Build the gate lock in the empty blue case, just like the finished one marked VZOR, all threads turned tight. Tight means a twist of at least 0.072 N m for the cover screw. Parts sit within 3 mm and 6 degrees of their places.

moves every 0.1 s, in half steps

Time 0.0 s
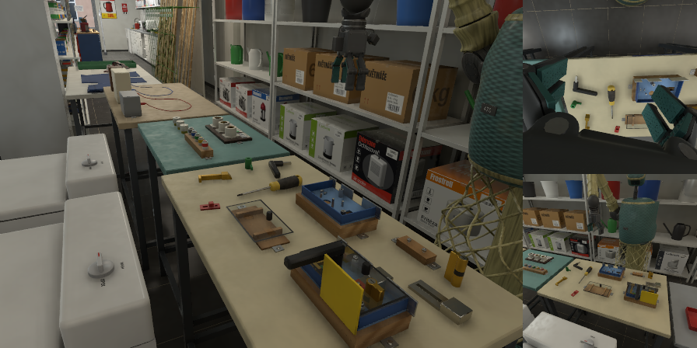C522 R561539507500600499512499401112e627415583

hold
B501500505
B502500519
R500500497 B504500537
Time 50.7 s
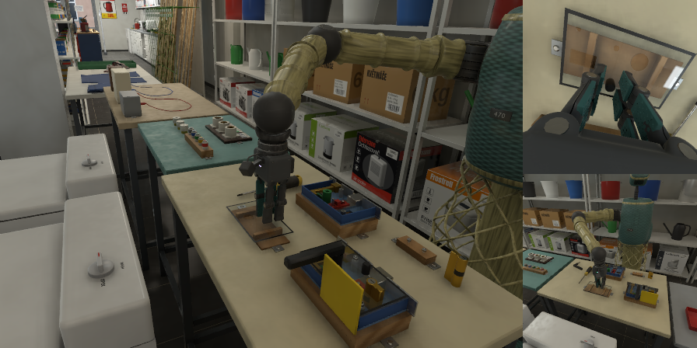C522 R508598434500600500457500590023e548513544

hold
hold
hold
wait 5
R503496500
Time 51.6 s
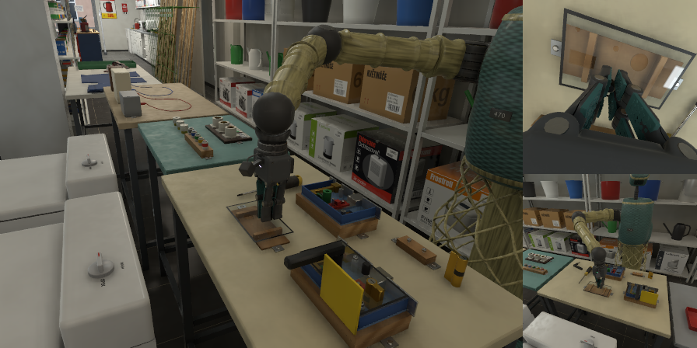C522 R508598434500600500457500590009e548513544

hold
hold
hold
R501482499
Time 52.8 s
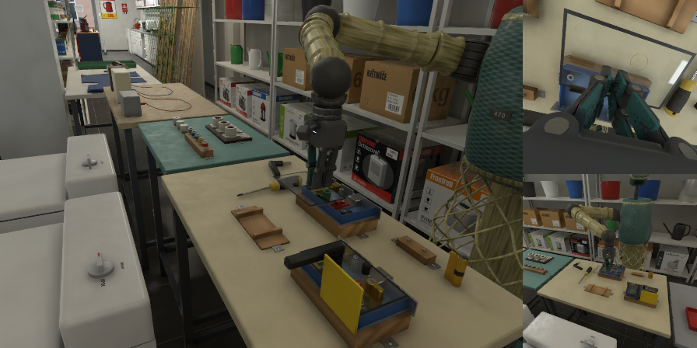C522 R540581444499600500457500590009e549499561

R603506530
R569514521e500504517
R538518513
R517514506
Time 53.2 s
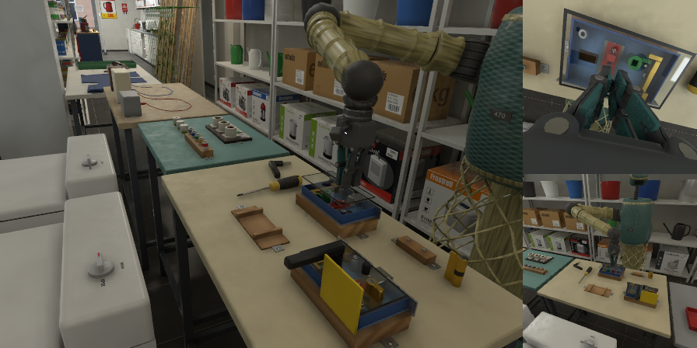C522 R556584449499600500457500590009e549498566

hold
hold
hold
hold
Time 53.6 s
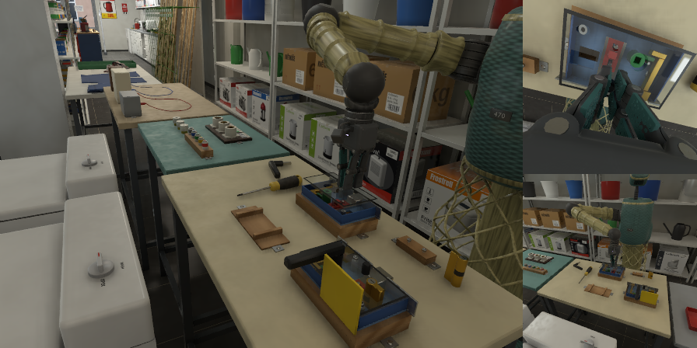C522 R556584449500600500457500590009e549498566

R500504500
R500508500
R500508500500502500500
R499506499
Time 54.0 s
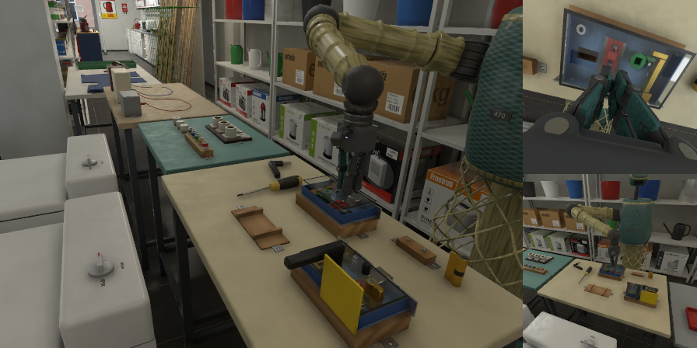C522 R556586449500600500457500590009e549499566

R500504500
R501502499
R501502499
R500502500
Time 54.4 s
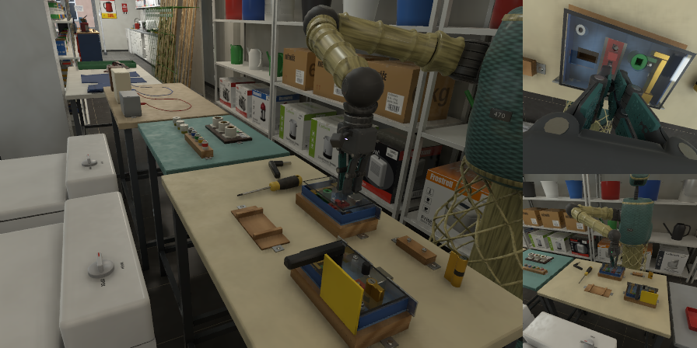C522 R556587449500600500457500590009e549499565

R500502500
R500502500
hold
R501502499
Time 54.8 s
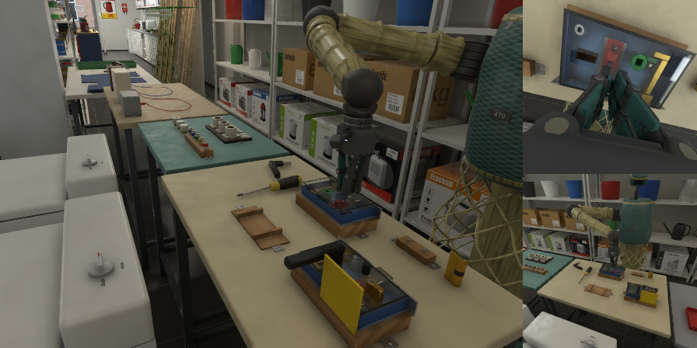C522 R556587449500600500457500590009e549500565

R501502499
R500502500
R500502500
R501504501
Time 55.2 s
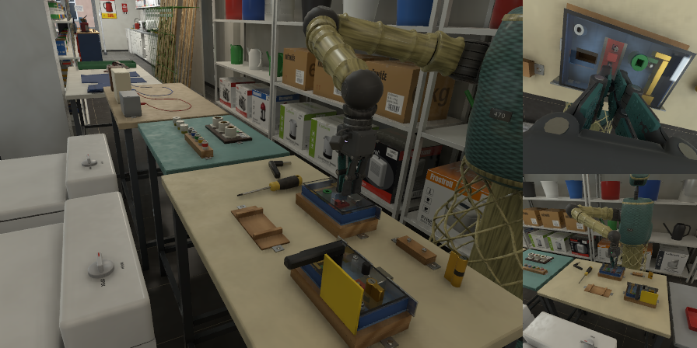C522 R556588449500600500457500590009e549500565

hold
R503502500
hold
hold
hold
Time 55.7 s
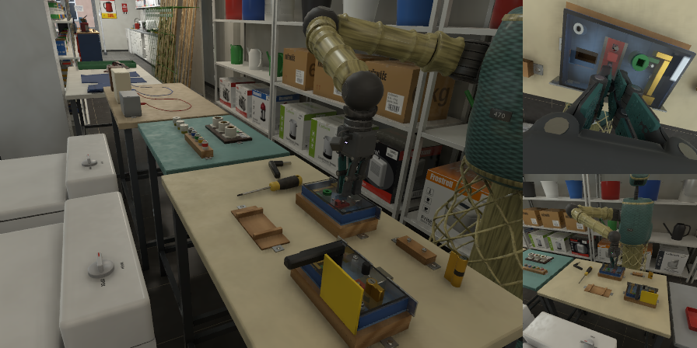C522 R556589449500600500457500590008e548500565

R503500500500500500510
R503500500500500500509
hold
R500498500
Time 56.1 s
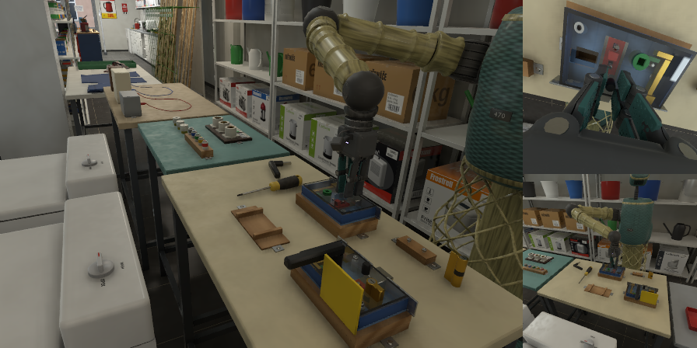C522 R557589449500600500457500590018e548500565

hold
hold
hold
R501482499
R507464490500498500500
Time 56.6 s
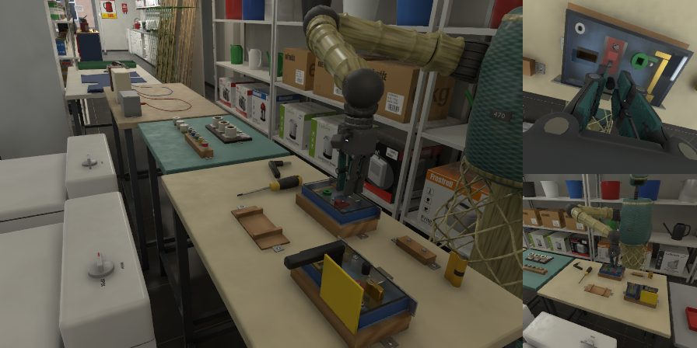C522 R557586449500600500457500590018e549499565

R535462459500494500500
R564474425500488500503
R579488404500486500500e506496398
R584496397500484500500e510500388
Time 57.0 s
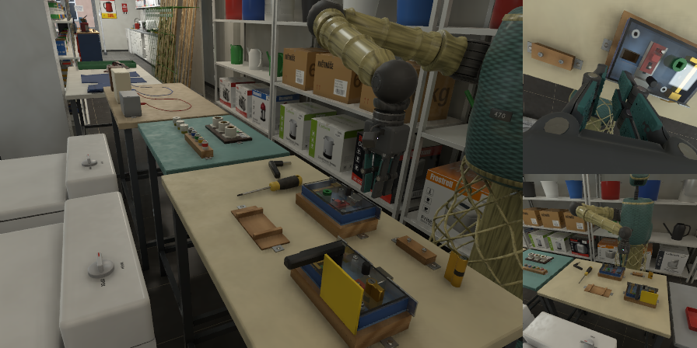C522 R570581433500600500450500586021e550496551

R586504397500484500500e514506384
R585514401500484500500
R575532411499486499500
R560544427499490499500
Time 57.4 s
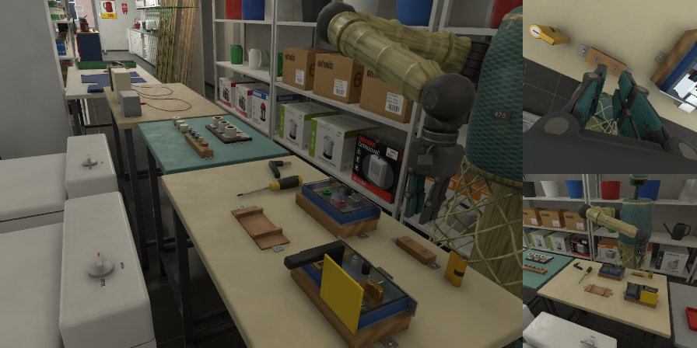C522 R587586413500600501440500580021e554498527

R537544458497494500500
R516536482
R504518496
R501506501500500500500
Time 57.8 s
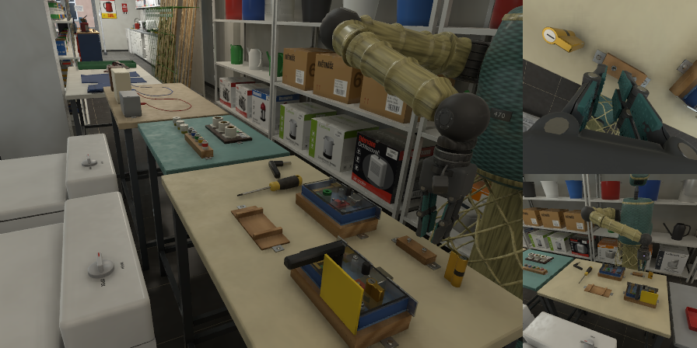C522 R591592409500600500439500579021e555502519

hold
hold
hold
hold
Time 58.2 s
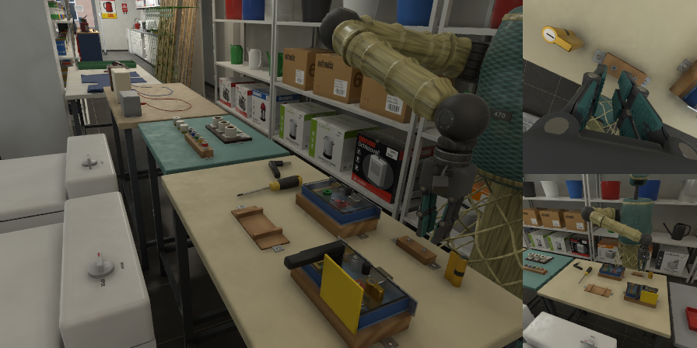C522 R591592409500600500439500579021e555502519

R499500501
hold
hold
R500500500
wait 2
R500516500500500500494
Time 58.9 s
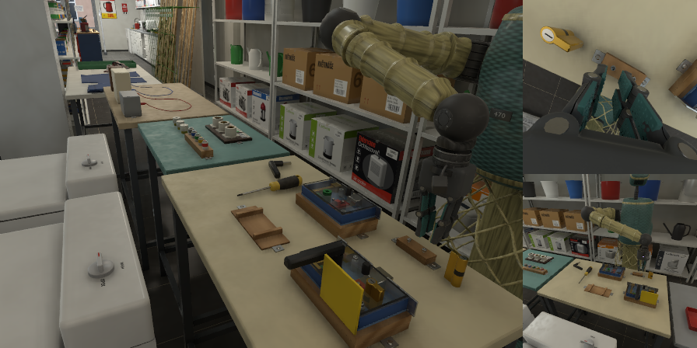C522 R590592409500600500439500579021e555502519

R499532499
R499538499
R499530499500498500500
R500516500
